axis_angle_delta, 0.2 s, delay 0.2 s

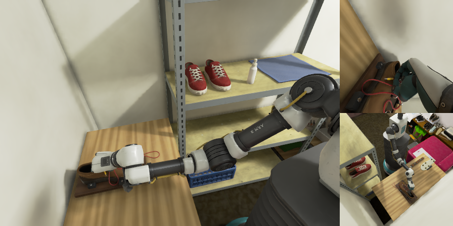R 639 -489 106, 14 -55 -82, 96 -11 24, 0, tips 18 38 107, 19 51 108, 6 44 68, -9 40 60, -21 39 55. Base. Camera 501 34 734, -26 -74 -62, -93 37 -6

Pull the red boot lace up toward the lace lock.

position: 0.2 0.5 0.8; thumb: 0.0 0.5 -0.2; index: 0.1 -0.5 -0.3; middle: 0.0 0.1 -0.3; ring: 0.0 0.1 -0.2; little: 0.0 0.1 -0.2
base: 0.0 0.0 0.0
